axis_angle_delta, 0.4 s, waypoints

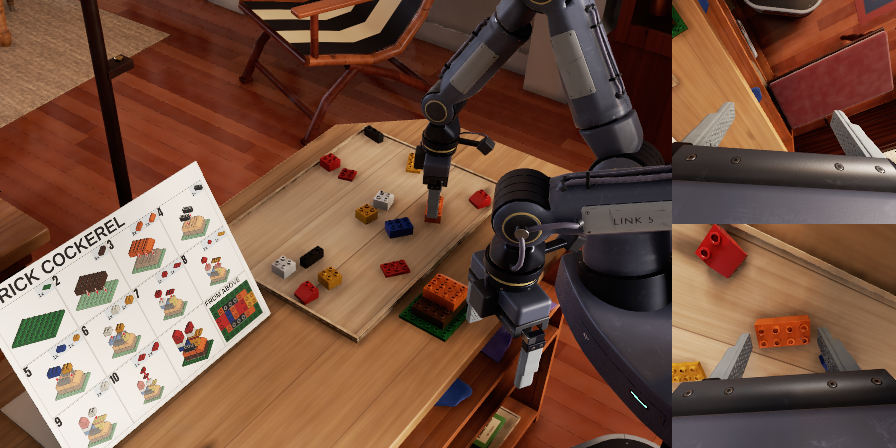R 228 -511 45, 0 0 -100, 55 84 0, 74. L 444 41 269, 0 0 -100, 0 100 0, 110. Base. Camera 929 653 1084, -30 -71 -64, -92 38 1

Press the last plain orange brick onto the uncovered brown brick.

right position: 0.0 0.0 -1.9; rotation: -0.25 -0.66 0.71 0.6
left position: 0.0 0.0 0.0; rotation: -0.61 -0.79 -0.08 0.1
base: 0.0 0.0 0.0
